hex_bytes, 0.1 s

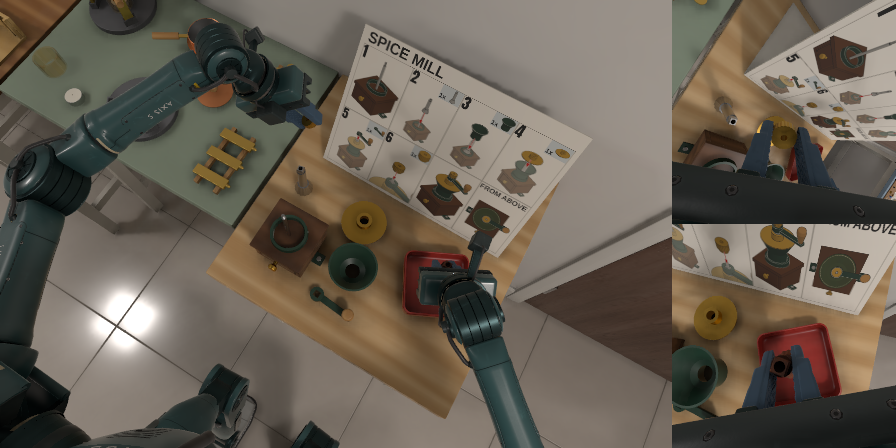R 184 796 187, 3 85 52, 100 0 -6, 17. L -51 706 427, 50 86 4, 86 -50 -10, 25. Base. Camera 927, 0 95 32, 100 0 0

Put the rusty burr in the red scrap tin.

79D8148AC7FF7FE812EBB800800800800800800DC1800800800
